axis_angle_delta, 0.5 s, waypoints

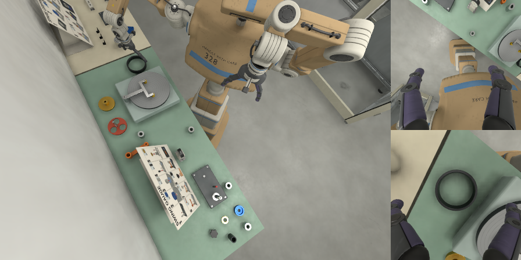R 49 -591 112, -14 1 -99, 9 100 0, 126, tips 0 -102 127, 0 101 129. L 261 111 532, 0 0 -100, 0 -100 0, 126, tips 0 75 146, 0 -74 147. Base. Camera 686 36 1144, -31 -4 -95, -40 91 10

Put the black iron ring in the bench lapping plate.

right position: 0.1 0.0 -4.8; rotation: 0.10 1.00 0.00 7.3; thumb: 0.0 1.4 1.1; index: 0.0 -1.3 0.8
left position: 0.1 0.0 0.0; rotation: -0.42 -0.91 -0.02 0.1
base: 0.0 0.0 0.0
